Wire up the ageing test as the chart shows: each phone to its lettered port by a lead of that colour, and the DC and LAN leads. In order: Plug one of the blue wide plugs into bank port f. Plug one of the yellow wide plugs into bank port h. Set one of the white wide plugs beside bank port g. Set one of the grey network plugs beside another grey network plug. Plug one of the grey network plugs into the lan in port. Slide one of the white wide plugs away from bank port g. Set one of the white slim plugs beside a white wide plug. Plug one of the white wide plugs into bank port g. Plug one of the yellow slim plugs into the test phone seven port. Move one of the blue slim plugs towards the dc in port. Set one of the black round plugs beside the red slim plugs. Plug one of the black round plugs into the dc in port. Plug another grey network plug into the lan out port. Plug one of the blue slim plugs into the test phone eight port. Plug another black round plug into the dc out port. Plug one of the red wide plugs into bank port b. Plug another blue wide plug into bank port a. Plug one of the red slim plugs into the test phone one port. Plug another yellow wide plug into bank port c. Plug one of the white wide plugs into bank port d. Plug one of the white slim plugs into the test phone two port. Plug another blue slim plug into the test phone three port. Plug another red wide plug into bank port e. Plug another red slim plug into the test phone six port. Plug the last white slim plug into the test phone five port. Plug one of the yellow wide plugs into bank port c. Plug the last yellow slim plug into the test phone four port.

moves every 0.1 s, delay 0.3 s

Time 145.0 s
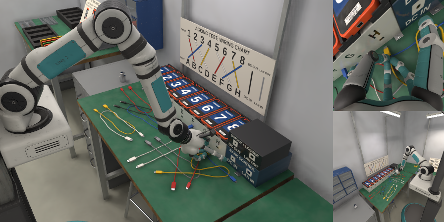C535 R539708478556577533434564461005t500491645i602467638m508508646r492507646l398467639e465566452

Rt500506500m494494501r506495502
Rt500506501m493493498r508494499
Rt500506500m494494497
Rt500507495i499500501m492492495r508493495l497499497
Rt500511493i495501504m490489493r511490493l500499500
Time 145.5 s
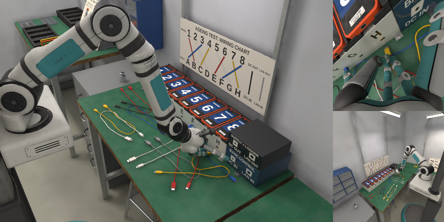C535 R539706477555577533434564461000t500495648i612464630m507507652r492506651l391465633e464565451

Rt500512493i494502505m489489493r511490493l503501503
Rt500512493i494502505l505502504
Ri494502505l506502505
Ri494502505l505502504
Ri494502504l505501503
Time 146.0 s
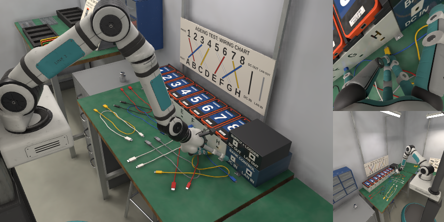C535 R539706477555577533434564461000t500495649i608465634m506504651r493504651l393465635e464565451

Ri494502504l503501502
Ri494502504
Ri493502504l503501502
hold
hold
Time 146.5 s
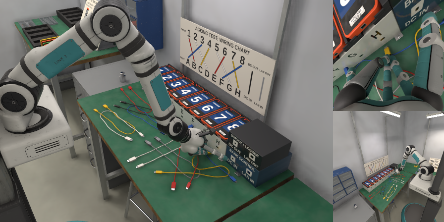C535 R539706477555577533434564461000t500496648i599468640m506505651r493504651l401468640e464565451

Ri497501501
Ri497501501
Ri497501501
Ri498501501l501500500
hold
Rt500509495m491492495r510493495l501500501
Rt500511494m490490494r511491494l503501501
Rl502501501
Rl499500499
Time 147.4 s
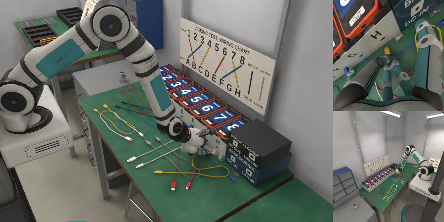C535 R539706477555577533434564461000t500496648i589471645m506505651r493504651l405469642e464565451

Rl502501501
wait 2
Rl502501501
hold
Rl502500500
hold
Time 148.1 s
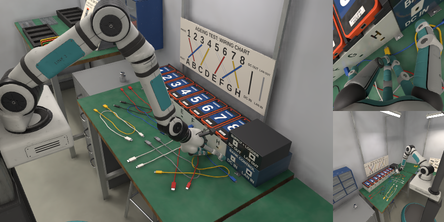C535 R539706477556577533434564461000t500496648i589471645m507505651r493504651l409471645e464565451

Rl501500500
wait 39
Rt500506495i507498496m492493495r508494495l493498497
Rt500497498i513496492m497500496r504501496l484495491
Rt500492499i518494489m500505497r502503496l479493485
Rt500493500i515495490m501507498r500506496l484495487
Rt500496500i510497492m500505496r500507497
Ri506498494m499504497l496499497
Rm499502497l499500500
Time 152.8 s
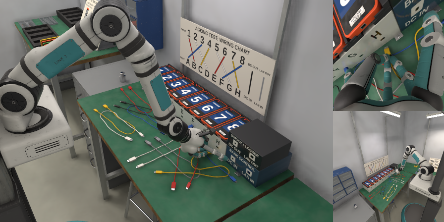C535 R539706477555577533434564461001t500493647i601467638m507506649r493505649l397466637e464565451

Rt500498500m500503498r500504499l499500500
Rt500497500r499504499
Rt500496500m501503499r499504500
Rt500496500m501503500r498505501
R499498500t500496500m502502501r498503501
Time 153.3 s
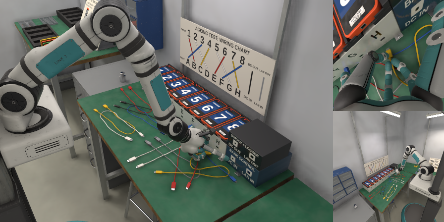C535 R539706477555577533434564461013t500488647i612464629m509513645r492512645l387463629e464565451

Rt500496500m502501502r498501501
Rt500496500m502501502r498500501
R500499499t500496500m502502501r498501501
hold
Rr499501500
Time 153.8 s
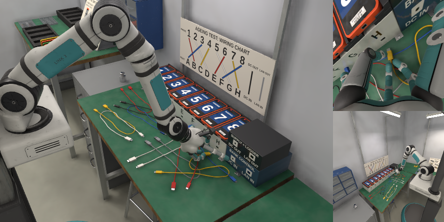C535 R539706478556577533434564461023t500481647i613464629m511516646r489517646l387463629e464565452

Rt500499500m501501500r499501500
Rt500499500m501501500r499501500
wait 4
R499501504500505500500
R499503508500510500500
R498507506500508500500
R498509502t500501500m499498500r501499500
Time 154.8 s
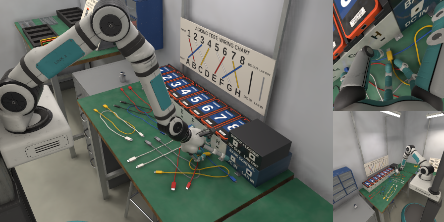C535 R539706477555577533434564461029t500477647i613464629m513519647r487519647l387463629e464565451

R499506500t500504499i500500501m498497499r502497499l501500501
R500502499t500501500m499499500r501498500l501500500
R500502499t500501499m499499499r501499499
R499502499t500504498i497501503m498497498r502497498l501500501
Rt500503501i499500500m499498501r502499501l497499497
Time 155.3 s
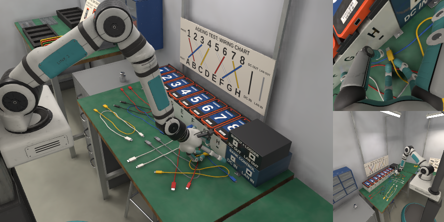C535 R538710480558577527431564468027t500479646i613463629m512517647r488517646l387463629e465567455

R499501499t500501500m500500501r501501500l497499497
R498501499t500503499i499500501m498498499r503498499l500500499
R498502499t500504498i497501503m497497499r504497499l504501503
R498503499t500505498i495502504m497496498r504497499l505502504
R498502498t500502499i494502505m499499500r502500500l504501503
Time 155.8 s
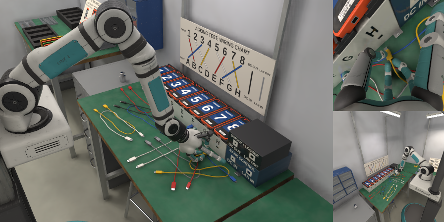C535 R538710479558577527431564467020t500482646i611464631m511514646r489514646l390464632e465567455

R498502498t500503499i495502504m498499499r503499499l502501501
R498502498t500501500i495502504m499501500r502501500l501500500
R498502498t500502500i497501502m498500500r503501500
R498502498t500502499r504501500l498499498
Ri499500501m498501500r504501500
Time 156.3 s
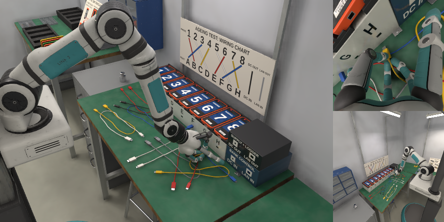C535 R538711479558576527431564467010t500487644i603466637m509509644r490508644l400468640e465568455

Rt500501500
Rt500501500m498501500
R499499499
R499496499m497501500
R499493499r504501500l496499497
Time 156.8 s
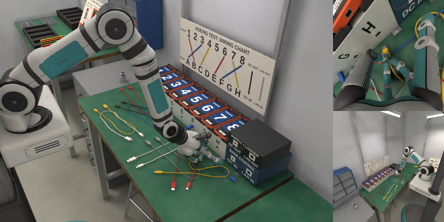C535 R537712479558576527431564467006t500489643i599468641m508507643r490506643l405469643e466568455

R499490499t500501500
R499489499r504500499
R499488500t500501500i499500500m497499499
R500490500r504499499
Ri498501501
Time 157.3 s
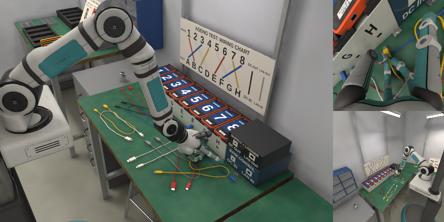C535 R537710479558577527431564467006t500490643i600468640m508508644r491507644l405469643e464566455

Rt500501500i496502503
Ri495502503
Ri497501502m496498499
Ri499500500
Ri499500500
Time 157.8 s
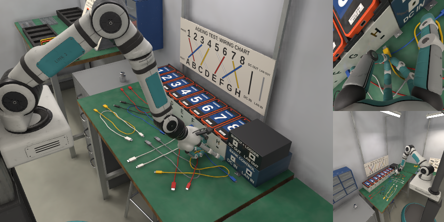C535 R537706479558577527431564467005t500491643i597469641m509508644r492507644l405469643e463564455

R498497497500499500500t500501499r504499498
R497496492501497499500i497501501
R496494487501494498500i497501501
R496493483501492498500i497501501
R498493486501493499500r505499499
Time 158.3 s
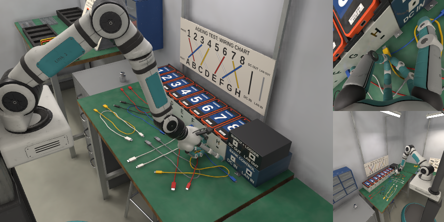C535 R537706478558577527431564467004t500492643i593470643m508507645r491507645l405469643e463564454

R501495492501496499500t500500501i499500501
R502497498501498499500
hold
Rt500501500m495498498
Rr505498498
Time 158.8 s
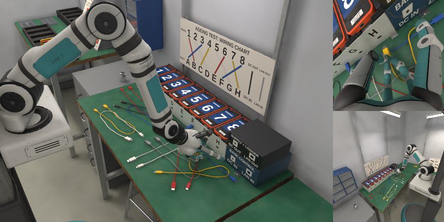C535 R536703472557574535437567461003t500493642i590471645m508507645r492506645l405469643e462562447

hold
hold
R502500500500498499500m495498498
R504501501501496498500
R507503502502494497500t500501499
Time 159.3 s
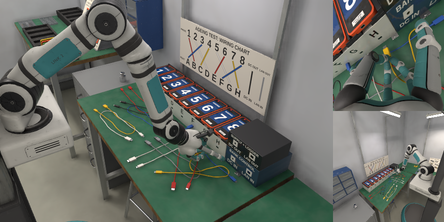C535 R536703473557574536437567461002t500494643i589471645m508507645r492506645l405469643e462562447

R509503503503492497500
R509502503503492497500
R505502502502494498500t500501500
R502500501
hold
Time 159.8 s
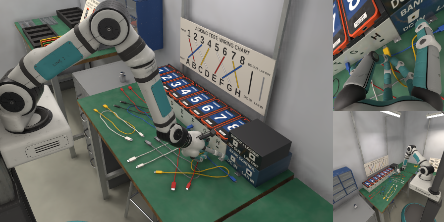C535 R540704474556571542443570457002t500494643i589471645m508507645r492506645l405469643e465566445

R499499500500500499500m495498498
hold
hold
hold
R501498501
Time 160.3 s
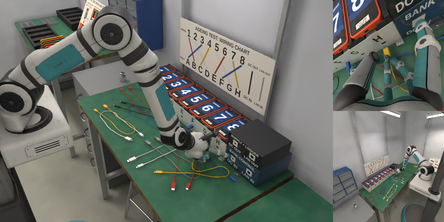C535 R541705475555569546447572456002t500494643i589471645m508507645r492506645l405469643e466568444

R503498502
R503499502
R502500502
R501501502
R501501502
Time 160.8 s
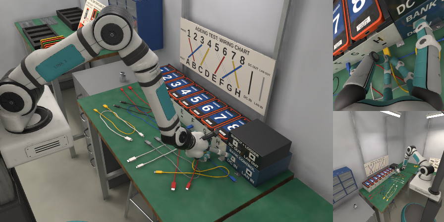C535 R542705475556569546447572456002t500494643i589471645m508506645r492506645l405469643e466568444

R501501501
R501501501
R502501502
R502501502
R503500502
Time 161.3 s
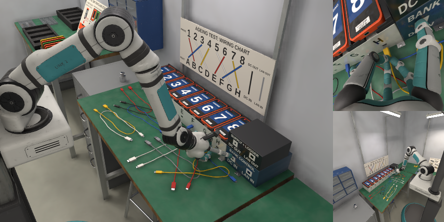C535 R543706476555569546447572456001t500495643i589471645m508507645r492506645l405469643e467569445

R503500502r506497497
hold
hold
hold
R501497501500501500500
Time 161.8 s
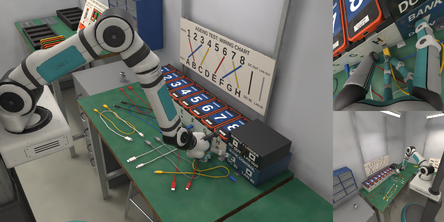C535 R543706477555569546447572456002t500495643i590471645m507508646r491507646l405469643e468570445

R500496500499503501500
R498494500499505502500
R496493500499506502500
R496493499499506501500
R496495498499504501500
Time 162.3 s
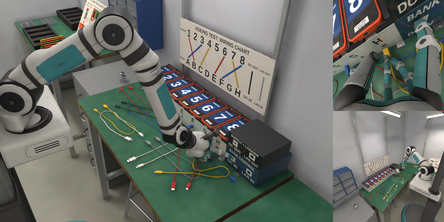C535 R543706476556570544445571457002t500495643i589471645m508507646r491507646l405469643e467569446

R497497499499502501500
hold
hold
hold
R500500500
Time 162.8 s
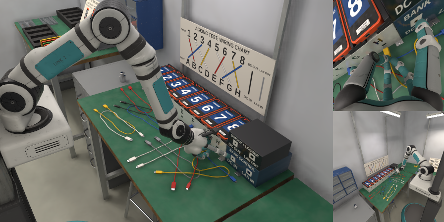C535 R542704476557572538440569460001t500494643i589471645m508507645r492506645l405469643e464565448

R500501501
R500502502
R500501501
R501501501
R501501501
R501502501
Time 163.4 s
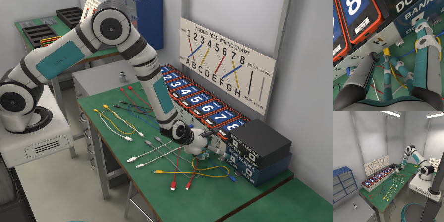C535 R542705477557573538440569460001t500494643i589471645m508507645r492506645l405469643e465566449

R501501501
R502500501
R502500502
hold
hold
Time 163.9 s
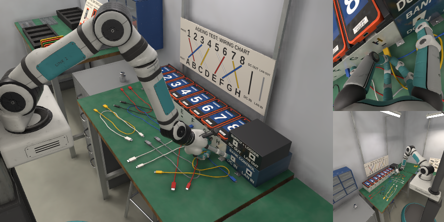C535 R542706477557573538440569460001t500495643i589471645m508507645r492506645l405469643e466567449

hold
R500499500
R498499499
hold
R499499499
hold
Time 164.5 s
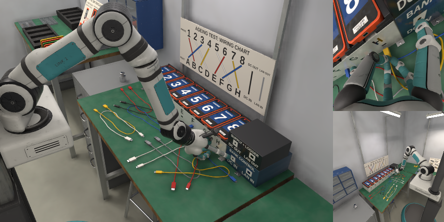C535 R542706477557573538440569460002t500495643i589471645m508507646r492507645l405469643e466567449

hold
R500497499
R500496499
R500496499
R501497500
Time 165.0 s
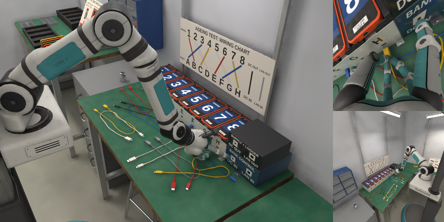C535 R542706477557572538440569460001t500495643i589471645m508507645r492506645l405469643e466567449

R503498501
R503499502
R503499502
R504499503
hold
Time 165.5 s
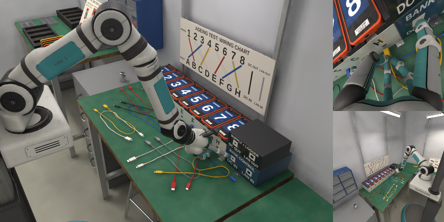C535 R543705477557573538440569460001t500495643i589471645m508507645r492506645l405469643e465566449

hold
hold
hold
R500500501
R498500499
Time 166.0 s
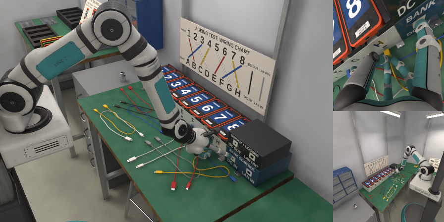C535 R543705477557573538439569460002t500495643i589471645m509507646r492506645l405469643e465567449

R496499498
R494499497
R495499497501500499500
R498499498502500497500
R498500498504500494500
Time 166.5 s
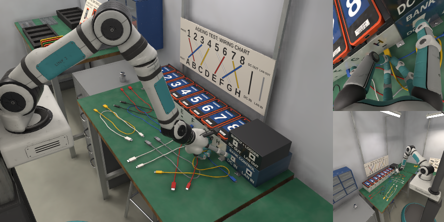C535 R543705477557573538440569460002t500495643i589471645m509507646r492506645l405469643e465566449

R498500498507500490500
R499500497507500489500
R500499497506500491500
R499499498504500495500
hold
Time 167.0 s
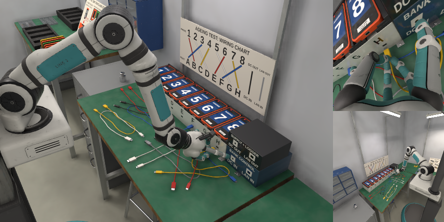C535 R542705476565563543448578465002t500495643i589471645m509507646r492506645l405469643e467568447

R499499500500500499500
hold
hold
hold
R500501501501500498500
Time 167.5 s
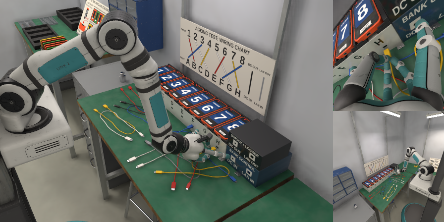C535 R542704476569556546453583468002t500495643i589471645m509507646r492506645l405469643e469572445

R501502501502500497500
R501501502502500497500
R502499502
R502499501
R502499501
hold
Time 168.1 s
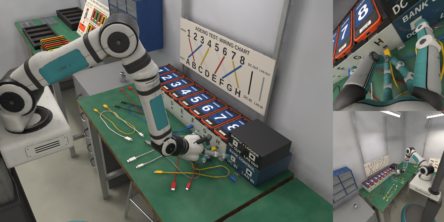C535 R543705476570553547456585470002t500495643i589471645m509507646r492506645l405469643e470574445

hold
hold
R501498501500501500500
R502497501
R502498501
hold
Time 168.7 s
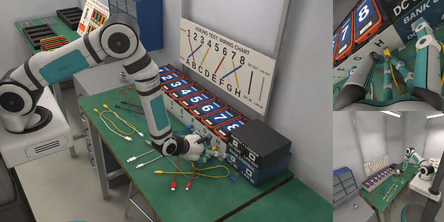C535 R543705477571553547456585470001t500495643i589471645m509507646r492506645l405469643e470574446

R503499501501501499500
hold
R504499503502501497500
R505499504504501494500
R507499504506501490500
